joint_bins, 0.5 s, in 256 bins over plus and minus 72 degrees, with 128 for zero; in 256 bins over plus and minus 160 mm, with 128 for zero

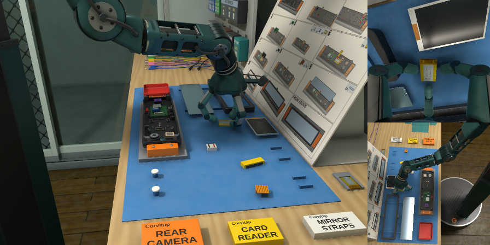R joints -46 19 62 27 -49 136, 371 358 5, 0 0 -100, -20 -98 0, 48, tips 0 -33 137, 28 16 137, -28 16 137. Torso joints 787. Base. Camera 594 -423 370, -37 83 -41, 92 40 -2

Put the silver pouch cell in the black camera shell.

128 129 126 129 130 127 71 128 132 128 124 125 128 132 126 128 128 128 128 128
